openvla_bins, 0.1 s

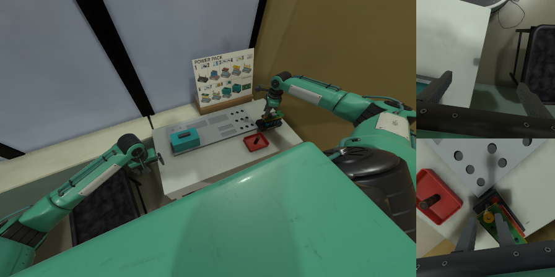R 348 -159 833, 1 55 84, 16 -82 54, 31. L -284 142 685, 0 55 83, -91 34 -23, 110. Base. Camera 1495, 0 -55 -83

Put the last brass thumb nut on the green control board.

107 126 120 128 120 117 71 128 128 128 128 128 128 255 128 128 128
